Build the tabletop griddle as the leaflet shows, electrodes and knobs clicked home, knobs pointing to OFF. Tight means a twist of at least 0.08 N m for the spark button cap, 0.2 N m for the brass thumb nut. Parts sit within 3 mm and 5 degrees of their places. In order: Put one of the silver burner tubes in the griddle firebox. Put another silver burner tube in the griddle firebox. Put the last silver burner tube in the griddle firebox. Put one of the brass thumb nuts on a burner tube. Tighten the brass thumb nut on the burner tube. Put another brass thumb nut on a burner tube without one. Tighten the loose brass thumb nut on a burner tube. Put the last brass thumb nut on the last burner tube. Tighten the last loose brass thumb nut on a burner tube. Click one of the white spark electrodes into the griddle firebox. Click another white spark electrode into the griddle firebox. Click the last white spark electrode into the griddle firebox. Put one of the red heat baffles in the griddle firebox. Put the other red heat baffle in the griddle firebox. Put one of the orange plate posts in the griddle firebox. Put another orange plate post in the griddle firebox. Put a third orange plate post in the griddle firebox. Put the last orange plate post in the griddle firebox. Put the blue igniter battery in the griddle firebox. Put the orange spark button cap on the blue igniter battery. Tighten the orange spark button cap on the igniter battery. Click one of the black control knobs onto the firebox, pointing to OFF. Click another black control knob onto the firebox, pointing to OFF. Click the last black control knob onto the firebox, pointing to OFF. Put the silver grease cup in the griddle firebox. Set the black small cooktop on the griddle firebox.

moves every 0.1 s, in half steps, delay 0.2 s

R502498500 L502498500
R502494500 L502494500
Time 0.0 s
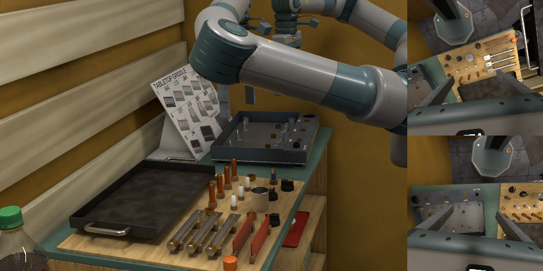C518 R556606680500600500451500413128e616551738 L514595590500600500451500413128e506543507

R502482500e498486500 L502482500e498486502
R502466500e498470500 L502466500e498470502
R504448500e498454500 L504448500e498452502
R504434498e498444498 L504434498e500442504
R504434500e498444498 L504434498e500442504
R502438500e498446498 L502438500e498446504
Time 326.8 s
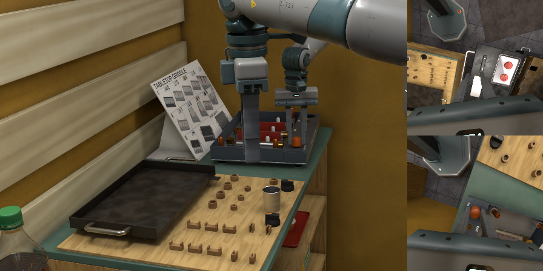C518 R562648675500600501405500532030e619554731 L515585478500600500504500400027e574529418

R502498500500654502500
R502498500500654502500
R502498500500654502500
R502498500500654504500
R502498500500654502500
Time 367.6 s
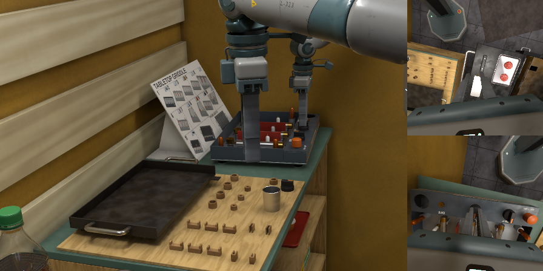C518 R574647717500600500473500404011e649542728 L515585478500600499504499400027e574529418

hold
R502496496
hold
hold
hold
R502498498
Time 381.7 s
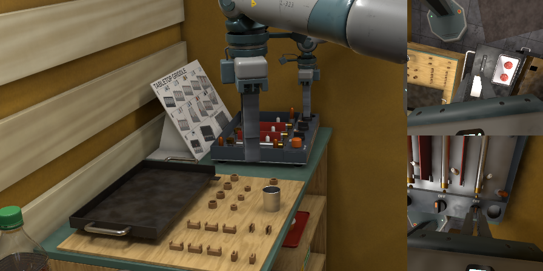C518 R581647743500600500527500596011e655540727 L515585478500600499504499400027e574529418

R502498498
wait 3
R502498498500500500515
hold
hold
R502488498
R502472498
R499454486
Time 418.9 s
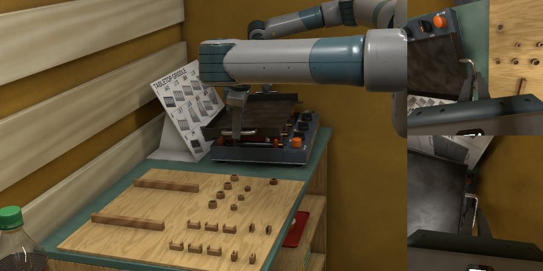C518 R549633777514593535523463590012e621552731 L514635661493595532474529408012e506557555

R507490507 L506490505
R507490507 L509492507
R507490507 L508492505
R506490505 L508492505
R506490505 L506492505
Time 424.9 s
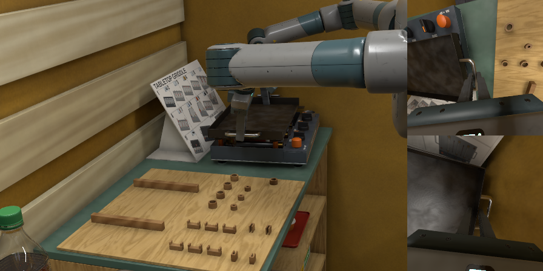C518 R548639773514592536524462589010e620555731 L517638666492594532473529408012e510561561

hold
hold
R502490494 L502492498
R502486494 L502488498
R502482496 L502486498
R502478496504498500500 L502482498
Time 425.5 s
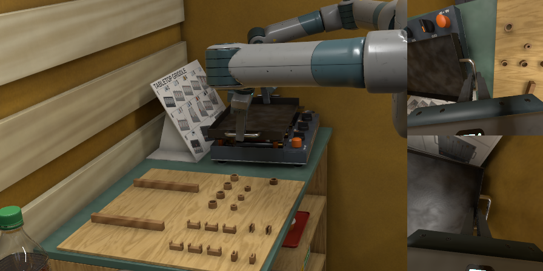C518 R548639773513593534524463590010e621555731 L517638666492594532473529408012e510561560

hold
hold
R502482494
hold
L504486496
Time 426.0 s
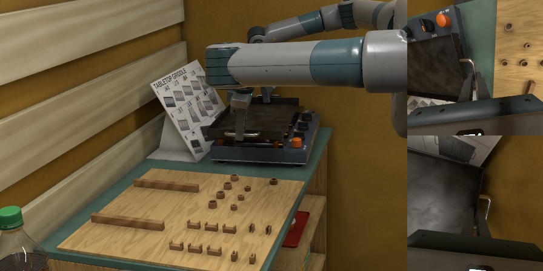C518 R548638773513593534524464590008e621554731 L517638666492594532473529408012e510560561

hold
R504488498 L504486498
R504486502 L506486502
R506486505 L508486505
R509488509 L509486509
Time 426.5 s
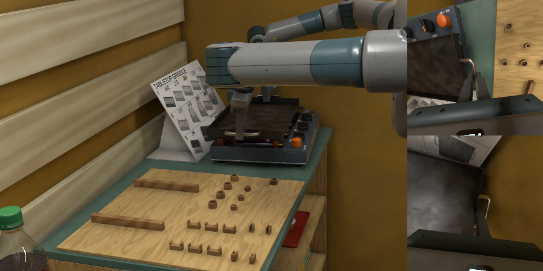C518 R548638773513593535524463590007e621554731 L517637666492594532473529408012e510560561

R509488511e494494500 L509488511
R511490513 L511488513
R511492513 L511490513502498500500
R509492509 L509490509
R506494504 L506492504
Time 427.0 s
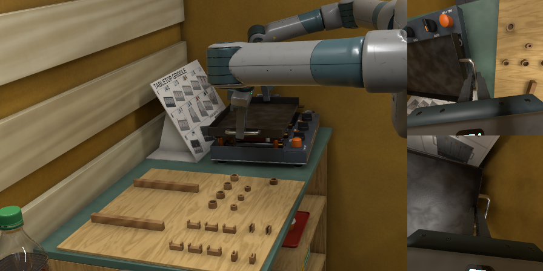C518 R549637775513593535524463590007e621553731 L518637669493595532474529408012e511560564

R502494500 L504494500502498502500
R502496498 L504496498
R504502500 L504500496
R504506500 L504502496
R504512500 L502504498
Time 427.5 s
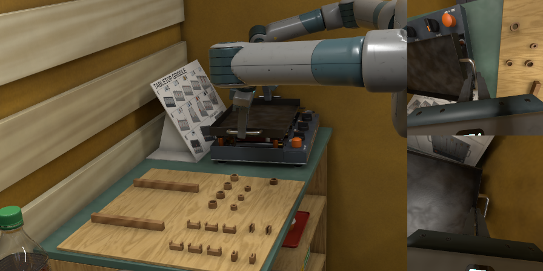C518 R550638777513593535524462589004e621554731 L519638670492594532473529408012e512561565

R504516500 L502504498
R504520500 L500504498
R502498500500500500500 L502490498500500500500
hold
hold
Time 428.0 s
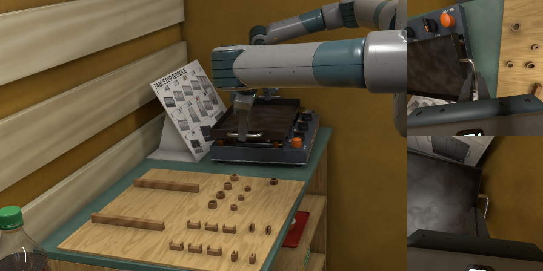C518 R550638776513592537524461589004e621554731 L519640670492594533474530408012e512563565

hold
hold
hold
R504500498 L502492496502498500500
L502496496
L502498498
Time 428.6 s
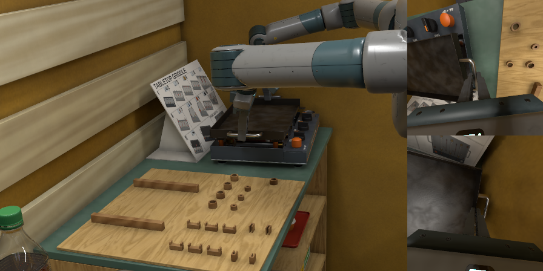C518 R550637777513592536524462589004e621554731 L519640670492594532473529408012e512562565

R504500498500498500512 L500508498500498498516
hold
hold
hold
R502494496 L502498496
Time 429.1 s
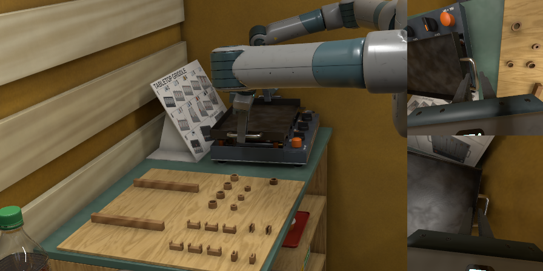C518 R550638777513592536524462589016e621554731 L519640670492594532474530408028e512563565

R499486492 L503484492
R499474488 L505466488
R496450480 L509444481
R496428470 L514428475
R502410454 L525416468e487444483
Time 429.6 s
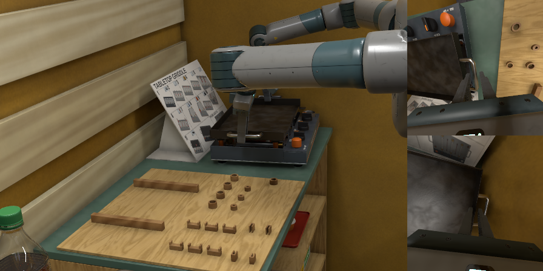C518 R550637776513592536523462590016e621554731 L519639670493594532474529408028e512563564

R515400439 L537410465
R532400427 L551406466
R546406422 L564408467500500500540
R550414422 L566416469500500500540
R550424426500502498540 L564424473500500500540
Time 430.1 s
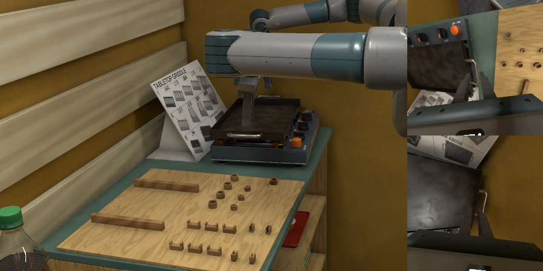C518 R551619766512592536523462589016e629549731 L525622664492594532475530408028e509550559

R543436436500502498540 L554436476498500500540
R536448447500502498540 L547448480498500500540
R527462460498500498540 L535460485498500500528
R518472472498500498540 L525472490
R511482483500500498540 L515482493e502486500
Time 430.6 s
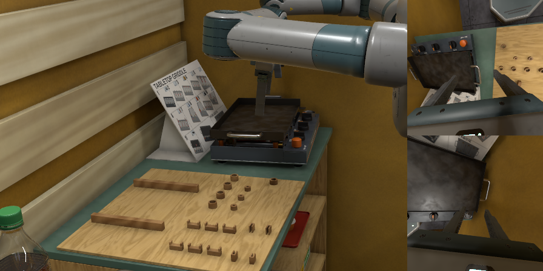C518 R560606753513592537524461589071e637548731 L536609659492594532475529408123e509541559

R505490490500500500531 Le502492502
L504496496
hold
hold
hold
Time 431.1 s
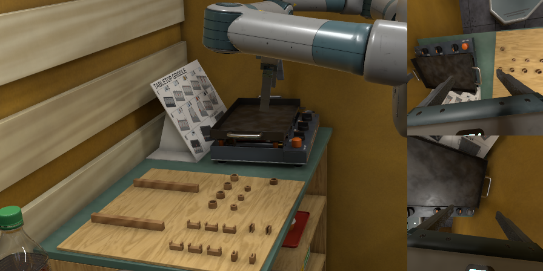C518 R561603751513592536523462589128e637548731 L539606659492594532475529408128e510539559

hold
L502498494
R500496494 L499500492
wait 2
L502498496
R502498496
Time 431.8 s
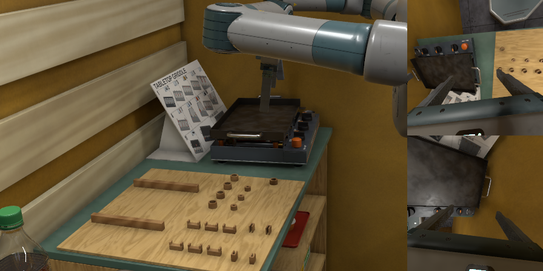C518 R561603750513592536523462589128e637548731 L538606658492594532475529408128e509540559

hold
hold
hold
hold
hold
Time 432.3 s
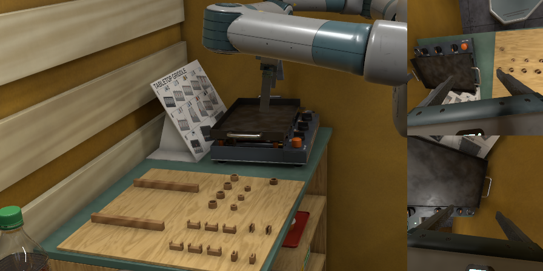C518 R561603750513592536523462589128e637548731 L538606658492595532475529408128e509539559

hold
hold
hold
hold
hold
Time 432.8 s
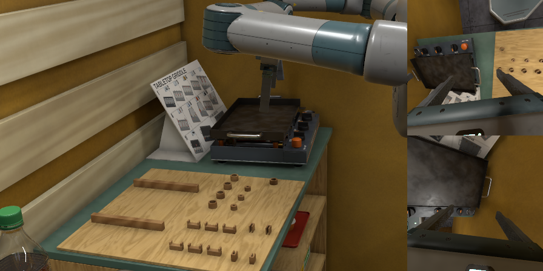C518 R561603750513592536523462589128e637548731 L538606658492594532475529408128e509539559

done
